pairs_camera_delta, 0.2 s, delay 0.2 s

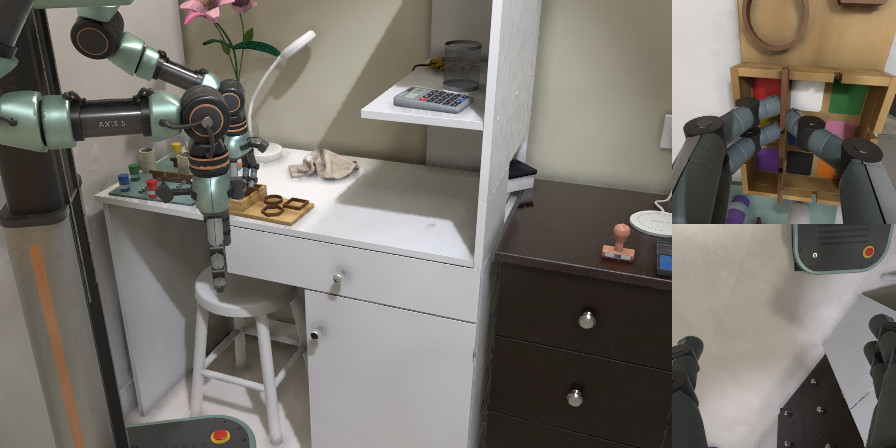R -183 54 1107, 2 90 43, -15 -42 89, 126, tips 0 -75 146, 12 74 147, -12 74 147. L -228 -94 1760, 8 86 51, -43 49 -76, 0, tips 0 7 145, 12 -8 146, -12 -8 146. Base. Camera 1462, -2 -90 -43

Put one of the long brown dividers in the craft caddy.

R: position x=+0 y=+0 z=+0 rotation rx=+0.0 ry=+0.0 rz=+0.0 | L: position x=+0 y=+5 z=+2 thumb thumb_x=+0 thumb_y=-24 thumb_z=-14 index index_x=+0 index_y=+22 index_z=-12 middle middle_x=+0 middle_y=+21 middle_z=-11 | base forward=+0 left=+0 turn_left=+0.0
